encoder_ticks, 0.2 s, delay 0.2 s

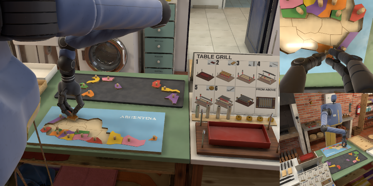R joints 76 36 -109 113 -67 -21 83, 589 -132 846, 1 4 -100, 16 99 4, 1, tips 0 -12 177, 15 15 178, -15 8 177. Torso joints 875. Base. Camera -636 -547 1670, 86 5 -50, 5 -100 -2
2915,2462,811,3338,1288,1807,2996,1,0,-12,177,15,15,178,-15,8,177,875,0,0,2048

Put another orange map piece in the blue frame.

2909,2457,812,3326,1293,1805,2988,0,0,-9,176,15,10,177,-15,7,177,875,0,0,2048
